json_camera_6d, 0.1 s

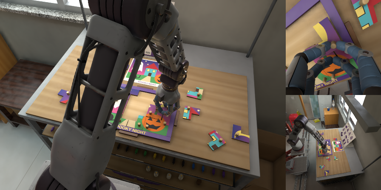R 95 59 897, -3 61 79, 70 58 -43, 7, tips 18 -11 146, 18 12 146, -18 4 144, -18 -8 144. Base. Camera 1677, -1 -63 -78
{"arm": {"position": [0.095, 0.059, 0.897], "rotation": [0.716, -0.540, 0.443, 0.698, 0.576, -0.425], "gripper": 0.007, "thumb": [0.018, -0.011, 0.146], "index": [0.018, 0.012, 0.146], "middle": [-0.018, 0.004, 0.144], "ring": [-0.018, -0.008, 0.144]}, "base": [0.000, 0.000, 0.000]}

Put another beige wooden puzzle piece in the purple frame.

{"arm": {"position": [0.096, 0.065, 0.904], "rotation": [0.711, -0.538, 0.452, 0.702, 0.578, -0.416], "gripper": 0.000, "thumb": [0.018, -0.002, 0.142], "index": [0.018, 0.001, 0.141], "middle": [-0.018, -0.003, 0.140], "ring": [-0.018, -0.001, 0.141]}, "base": [0.000, 0.000, 0.000]}
